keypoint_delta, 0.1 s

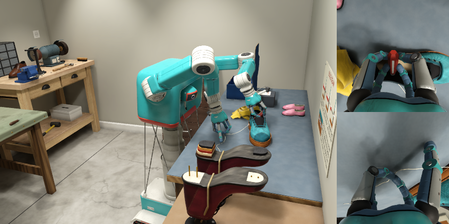R 247 655 1329, 26 96 -10, 90 -28 -32, 0, tips 0 -4 111, 81 0 119, 0 5 111, -83 0 119. L 451 582 1392, 47 88 -4, 56 -34 -76, 24, tips 0 19 123, 18 0 124, 0 -18 122, -19 0 122. Base. Camera 668, -2 36 93, 100 6 0

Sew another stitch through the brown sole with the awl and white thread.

R491501505499500502508497500t500503498i500500500m500495497r496500497 L499502499492506512509496490t500495498i497500499m500530479r530500480 B500500500
